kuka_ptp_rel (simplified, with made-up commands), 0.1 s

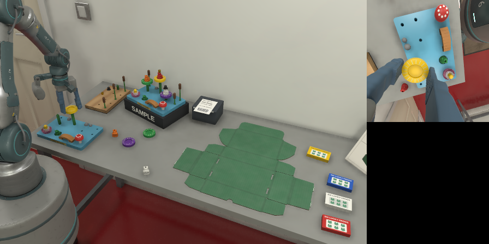R joints -20 20 123 6 41 -46, 419 157 106, -8 4 -100, -87 48 9, 54. Torso joints 134. Base. Camera -438 -874 901, 73 37 -57, 45 -89 -1

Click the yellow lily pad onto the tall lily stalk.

PTP_REL {A1 0.02, A2 0.45, A3 0.04, A4 0.06, A5 -0.46, A6 -0.11}
GRIP(44.4)
